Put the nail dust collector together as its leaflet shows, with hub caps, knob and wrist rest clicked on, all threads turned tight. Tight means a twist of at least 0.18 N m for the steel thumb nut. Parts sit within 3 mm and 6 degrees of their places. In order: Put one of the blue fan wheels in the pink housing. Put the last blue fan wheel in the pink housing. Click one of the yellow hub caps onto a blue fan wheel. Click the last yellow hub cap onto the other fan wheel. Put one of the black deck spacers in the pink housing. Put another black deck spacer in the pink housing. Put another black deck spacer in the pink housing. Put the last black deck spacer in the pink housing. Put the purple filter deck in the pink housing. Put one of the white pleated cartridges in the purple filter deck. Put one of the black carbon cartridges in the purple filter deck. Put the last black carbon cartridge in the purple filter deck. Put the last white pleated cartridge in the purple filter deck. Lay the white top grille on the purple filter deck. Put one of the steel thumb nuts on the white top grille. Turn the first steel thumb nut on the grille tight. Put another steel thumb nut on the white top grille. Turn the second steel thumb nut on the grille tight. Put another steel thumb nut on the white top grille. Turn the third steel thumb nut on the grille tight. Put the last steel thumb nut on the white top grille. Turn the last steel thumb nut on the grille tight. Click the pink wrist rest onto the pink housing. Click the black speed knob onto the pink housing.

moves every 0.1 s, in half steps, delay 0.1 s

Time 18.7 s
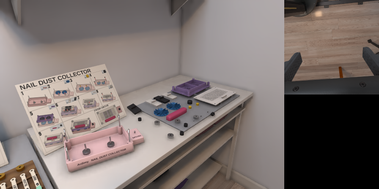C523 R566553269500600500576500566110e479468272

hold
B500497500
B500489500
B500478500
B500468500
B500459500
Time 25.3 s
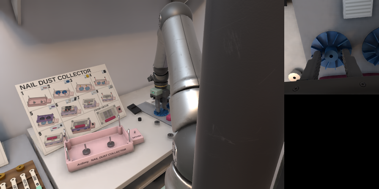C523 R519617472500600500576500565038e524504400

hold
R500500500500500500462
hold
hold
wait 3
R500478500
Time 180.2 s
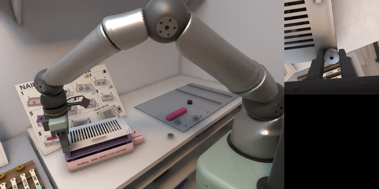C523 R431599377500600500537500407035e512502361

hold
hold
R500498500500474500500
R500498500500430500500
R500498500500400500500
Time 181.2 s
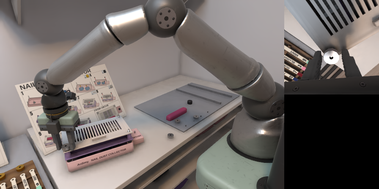C523 R431599377500600500599500512035e513500372

R500500500499390499500
R500500500500390500500
R500500500500392500500
R500500500500392500500
R500500500500390500500
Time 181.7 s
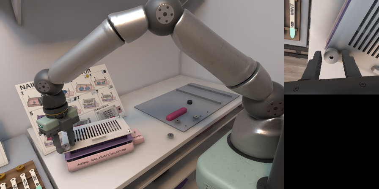C523 R431599377500600500528500596035e512500381

R500500500500390500500
R500500500500390500500
R500500500500390500500
R500500500500392500500
R500502500500392500500
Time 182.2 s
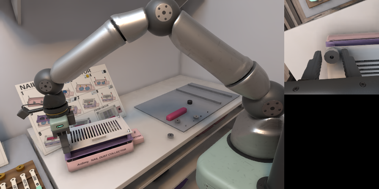C523 R431599377500600500438500579035e512501389

R500500500500390500500
R501500501501390499500
R500500500500392500500
R500500500500390500500
R500500500500390500500
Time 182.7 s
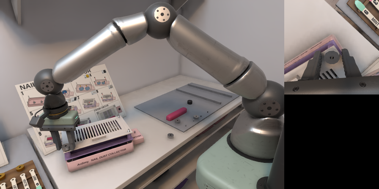C523 R431599377500600500401500485035e512504398

R500500500500392500500
R499502501500392500500
R500500500500390500500
R500500500500416500500
R500500500500462500500
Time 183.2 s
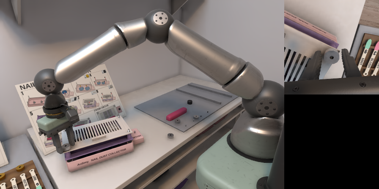C523 R431599377500600500457500410035e512509405

R500500500500490500485
R500500500
hold
hold
R500500500500526500493
R500500500500572500500
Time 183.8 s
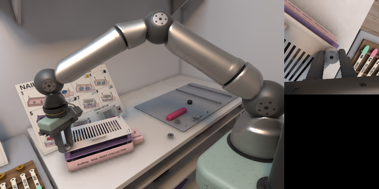C523 R431599377500600500459500409025e512508405

R500500500500600500504
R500500500500608500500e502488479
R500500500500610500500
R501500501500610500500
R501500501500610500500
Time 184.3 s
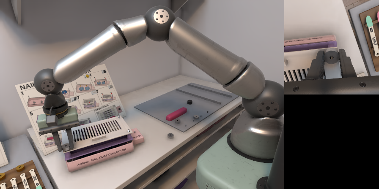C523 R431599377500600500402500482025e512505398

R501502501500610500500
R500502500501610499500
R500502500501610499500
R500502500500610500500
R501502501500610500500
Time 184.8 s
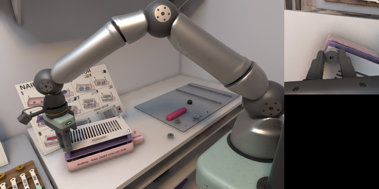C523 R431599377500600500436500577025e512502389

R501502501500608500500
R501502501501608499500
R500502500501610499500
R500502500500610500500
R500502500500610500500
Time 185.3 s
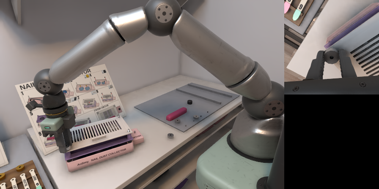C523 R431599377500600500535500594025e512500381

R500502500500610500500
R500502500500610500500
R500502500500610500500
R500502500500610500500
R500502500500608500500
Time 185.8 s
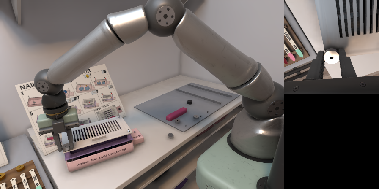C523 R431599377500600499599500515025e512500372

R500502500501608499500
R500502500501610499500
R500502500500610500500
R500502500500610500500
R500502500500584500500
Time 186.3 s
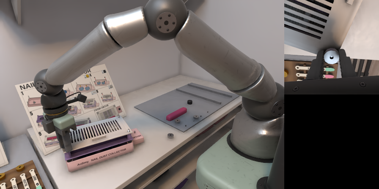C523 R431599377500600500562500422025e512502364

R500502500500540500500
hold
hold
R500502500500498500510
hold
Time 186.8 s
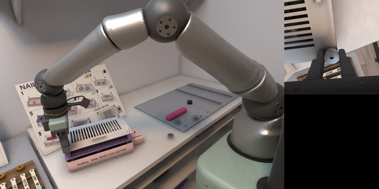C523 R431599377500600500537500407025e512502362

hold
hold
R500498500500492500500
R500498500500454500500
R501498501500412500500
